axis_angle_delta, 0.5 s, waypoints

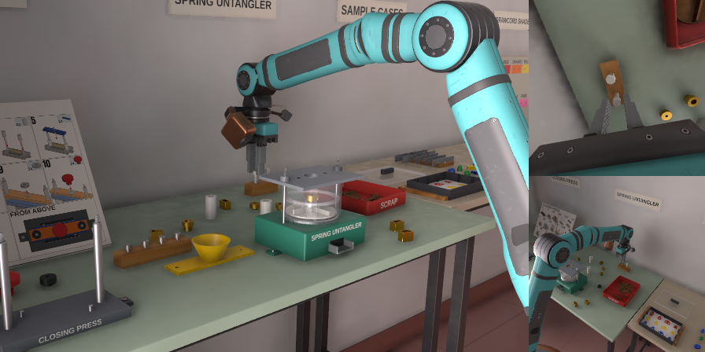R 888 -45 67, 0 1 -100, -100 4 0, 24. Camera -207 982 396, 70 -68 -23, -69 -72 2

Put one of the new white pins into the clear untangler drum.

position: 0.0 0.0 -0.1; gripper: 0.9
